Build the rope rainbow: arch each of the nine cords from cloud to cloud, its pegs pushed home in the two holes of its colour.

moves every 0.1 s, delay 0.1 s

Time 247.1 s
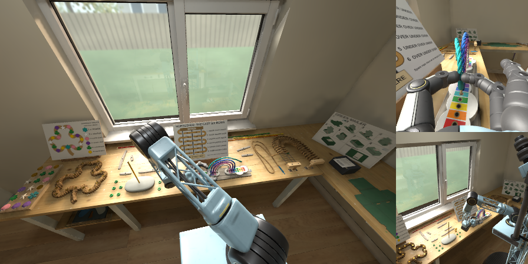C541 R526707387595503532532506405001t500483661i530594676m500508660r470594676e461591343

R504505501
R503504501m500476484
R503503501m500476483
R503502501t500520486m500475483
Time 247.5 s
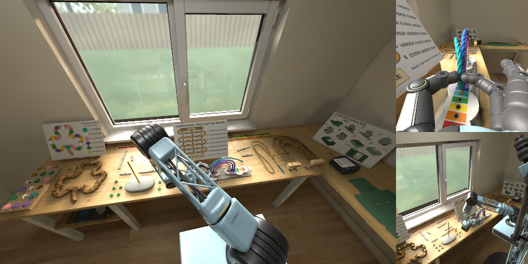C541 R527709387595503532531506405001t500483661i530594676m500508660r470594676e461593344

R502502501
R501503500t500519487m500476484
R500504500
R500504500t500520486m500474482
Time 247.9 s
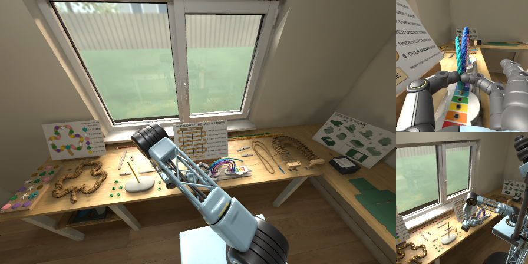C541 R527710387595503532531506405001t500483661i530594676m500508660r470594676e461594344

hold
hold
hold
R500501499500500501500
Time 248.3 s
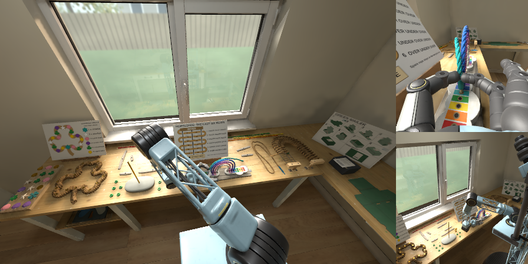C541 R527711387595503532531506405001t500483661i530594676m500508660r470594676e461595345

R499501499
R498501498
R496501498499500501500
R495501498
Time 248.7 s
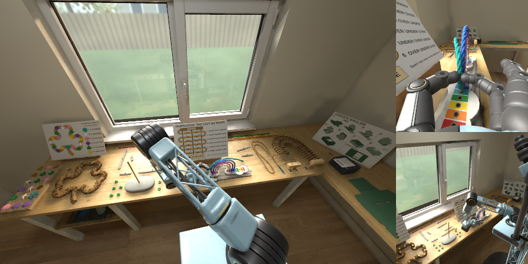C541 R527711387595504532531506405001t500483661i530594676m500508660r470594676e461594344

R495501498499499502500
R495502498
R496503498500500501500
R497506498
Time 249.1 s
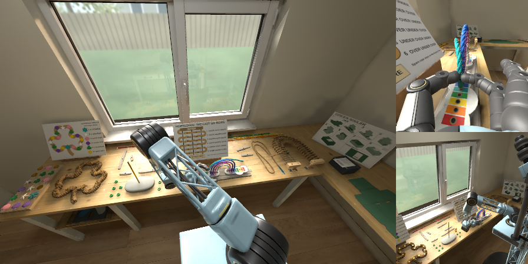C541 R525711386595506532532506405001t500483661i530594676m500508660r470594676e460593344

R497507499
R498507499
R498508499499500501500
R498508499m500475483
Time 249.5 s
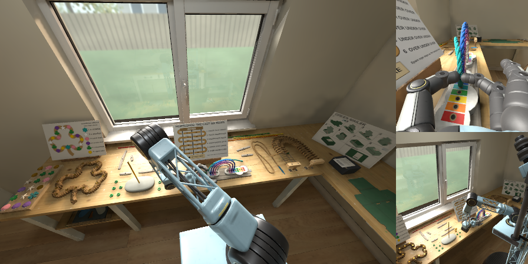C541 R525713386595506532531506405001t500483661i530594676m500508660r470594676e460595344

R498506500i500501500r500501500
hold
Rm500474482
Rt500521485
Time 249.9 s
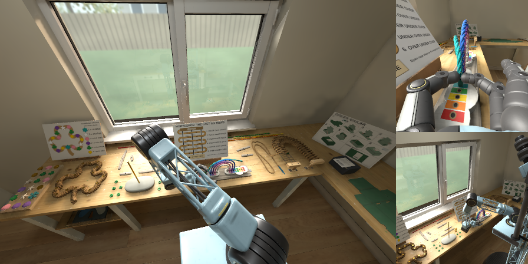C541 R525714386595506532531506405001t500483661i530595676m500508660r470595676e460595344

Rr500499500
Ri500499500
hold
Rt500520486
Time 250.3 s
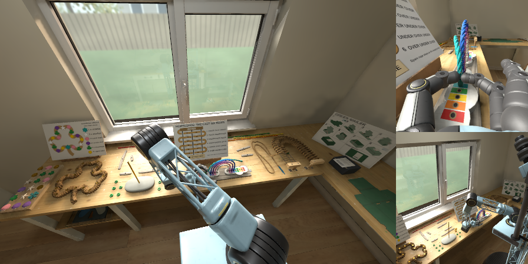C541 R525713386595506532531506405001t500484661i530595676m500508660r470594676e460595344

Rt500515489i500507497m500482487r500507497
R499504500t500502495i500517491m500500496r500517491
R499502500t500492497i500526484m500514500r500522487
R499501499t500490498m500517500r500520487
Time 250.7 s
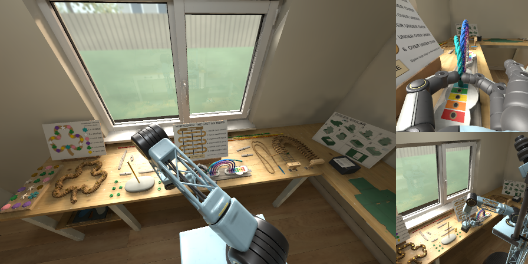C541 R525713386595507532531506405003t500483660i530604672m500509660r470604671e460595344

Rt500489499i500515488m500518501r500515489
R499498499t500494500i500508493m500509501r500510492
R497497499m500502500
R494496497
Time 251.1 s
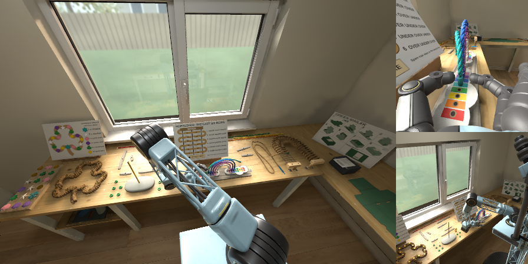C541 R524713386595507532531506405029t500473658i530623658m500526660r470623658e460595344

R493491493501504501500t500501500m500498500
R495484488503508503500t500501500
R501474484505516505500
R508467480507525507500
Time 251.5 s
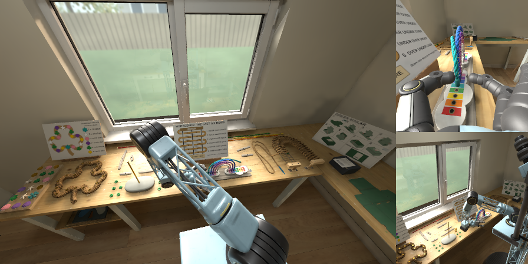C541 R522708382596509525524509403027t500474658i530625657m500524660r470624657e461590343

R516462482509534510500
R523459485511540511500
R528460490512543511500
R531464494513544511500
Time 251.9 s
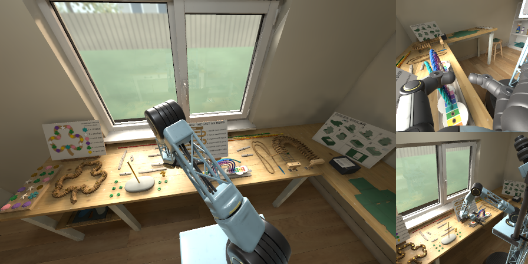C541 R531690373592526472466524409027t500474658i530625657m500524660r470625657e484566349

R535467499514545511500
R538471503514545511500
R540476508514544510500
R540480511514542509500
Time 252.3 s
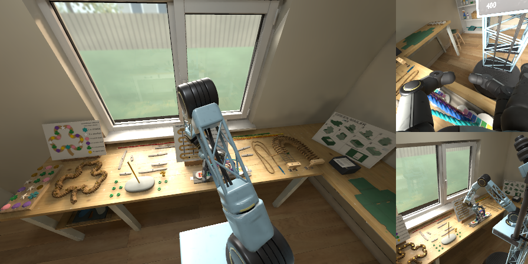C541 R543680372560546435420529447027t500474658i530625657m500524660r470625657e506554353

R541485514514541509500
R542489516514540509500e558484499
R543495519514540508500e549490500
R543500522515539507500e548494501
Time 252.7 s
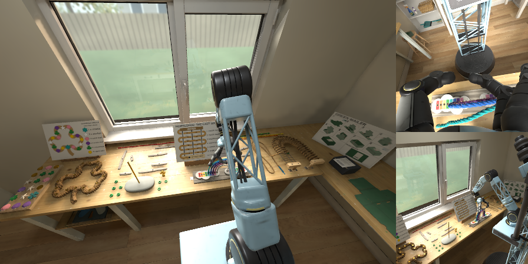C541 R559674378510565425403522507027t500474658i530625657m500524660r470625657e532544354

R545505526516539507500e551496501
R547511530516539507500
R547518534515536506500
R546525538514531505500
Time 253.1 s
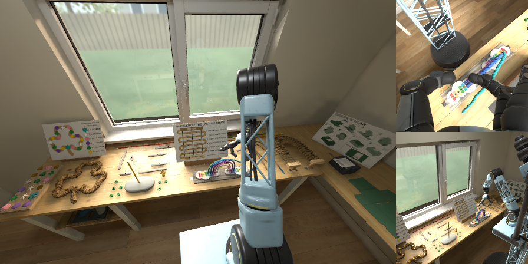C541 R576678390466578448421506561027t500474658i530625657m500524660r470625657e553544355

R543531540511524504500
R539535542508516502500e535534524
R534539541505509501500e527541528
R528541538
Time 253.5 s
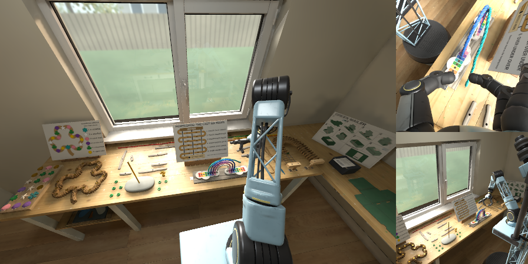C541 R592691408450581471442494582027t500474658i530625657m500524660r470625657e571554362

R522539532
R515533525
R509526518
R504518511
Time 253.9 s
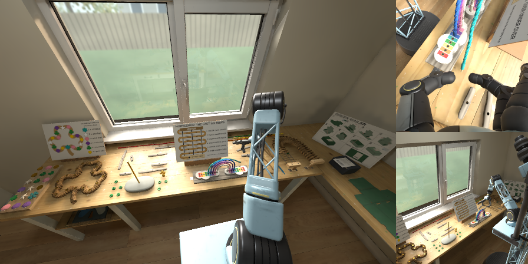C541 R601706421449581472444493582027t500474658i530625657m500524660r470625657e580572373

R501511505
hold
hold
hold
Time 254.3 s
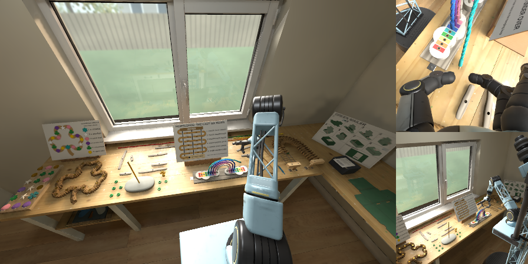C541 R601710423449582473444492582027t500474658i530625657m500524660r470625657e581577375

hold
hold
hold
hold
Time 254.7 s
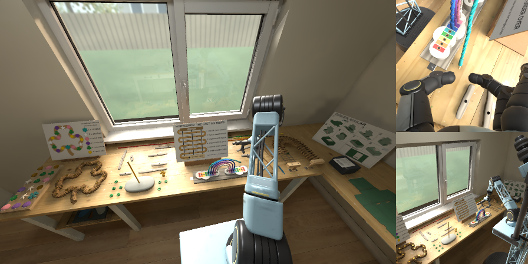C541 R601710423449582473444492582027t500474658i530625657m500524660r470625657e581577375

hold
hold
hold
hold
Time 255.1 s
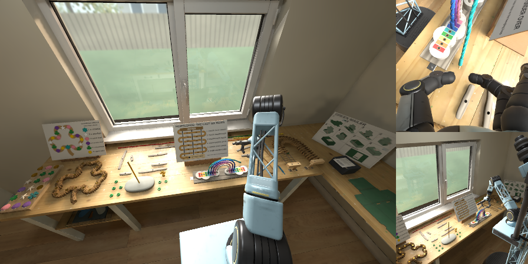C541 R601710423449582473444492582027t500474658i530625657m500524660r470625657e581576375

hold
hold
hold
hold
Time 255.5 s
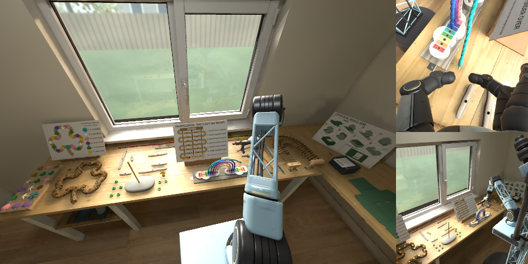C541 R601710423449582473444492582027t500474658i530625657m500524660r470625657e581576375

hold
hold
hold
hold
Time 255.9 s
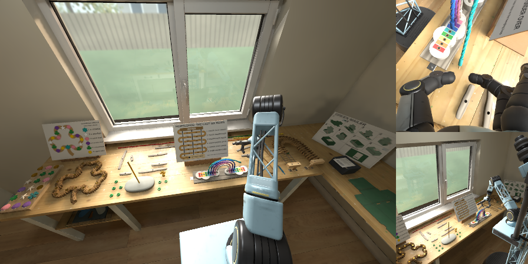C541 R601710423449582473444492582027t500474658i530625657m500524660r470625657e581577375

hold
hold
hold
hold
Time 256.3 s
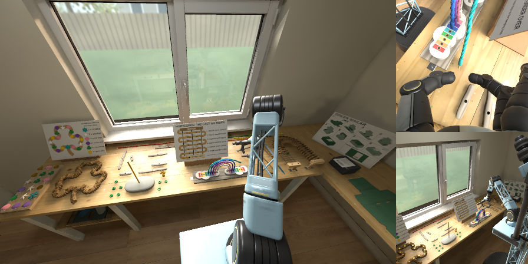C541 R601710423449582473444492582027t500474658i530625657m500524660r470625657e581577375

R498502499499501500500
R495504497498503500500
R491507495497504501500
R488509493496506501500
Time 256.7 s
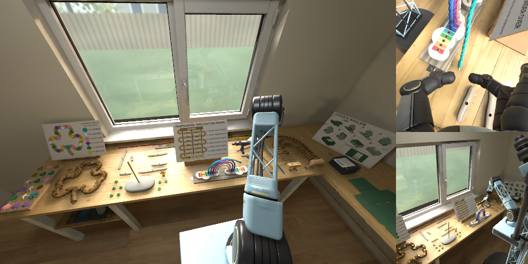C541 R600711422448581473446494584027t500474658i530625657m500524660r470625657e581577375

R485512491495507502500e494507505
R483513491494507502500e494508506
R484514492495506501500
R486514493496504501500
